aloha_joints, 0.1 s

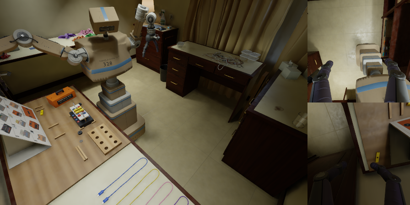R joints 38 135 -93 64 -57 51 51, -110 -750 934, -2 -5 -100, 96 -28 0, 58, tips 0 -38 146, 0 37 147. L joints 160 2 -133 77 -83 71 -129, 370 173 1113, 0 0 -100, 0 -100 0, 126, tips 0 75 146, 0 -74 147. Torso joints 381. Base. Camera 1195 -613 1556, -54 55 -64, 70 72 2
[2.784, 0.031, -2.315, 1.336, -1.457, 1.244, -2.246, 1.00, 0.000, 0.075, 0.146, 0.000, -0.074, 0.147, 0.655, 2.364, -1.632, 1.114, -1.001, 0.884, 0.893, 0.46, 0.000, -0.038, 0.146, 0.000, 0.037, 0.147, 0.381, 0.000, 0.000, 0.000]

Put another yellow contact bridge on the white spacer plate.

[2.784, 0.030, -2.316, 1.335, -1.456, 1.245, -2.247, 1.00, 0.000, 0.075, 0.146, 0.000, -0.074, 0.147, 0.651, 2.356, -1.641, 1.171, -0.868, 0.851, 0.673, 0.47, 0.000, -0.038, 0.146, 0.000, 0.037, 0.147, 0.381, 0.000, 0.000, 0.000]
